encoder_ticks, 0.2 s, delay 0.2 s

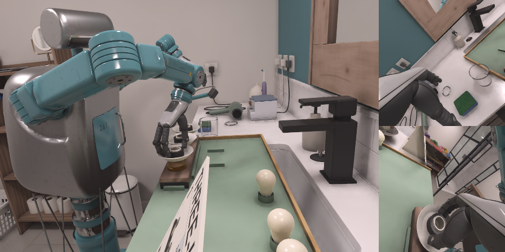R joints 120 22 -111 98 118 -110 -162, 424 -177 110, 0 0 -100, -61 -79 0, 57, tips 15 11 124, 24 82 125, 6 82 126. L joints 124 82 -84 129 -95 86 -132, 428 334 226, 0 0 -100, -100 0 0, 96, tips 15 12 123, 21 -106 124, 4 -106 125. Torso joints 256. Base. Camera 567 -836 368, -14 95 -28, 99 11 -9
3414,2301,781,3160,3394,794,200,57,15,11,124,24,82,125,6,82,126,3459,2975,1098,3518,964,3032,544,96,15,12,123,21,-106,124,4,-106,125,256,0,0,2048

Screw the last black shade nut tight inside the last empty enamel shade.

3431,2297,778,3213,3338,797,104,57,15,10,124,24,82,125,6,82,126,3461,2975,1099,3518,965,3034,543,96,15,12,123,21,-106,124,4,-106,125,256,0,0,2048
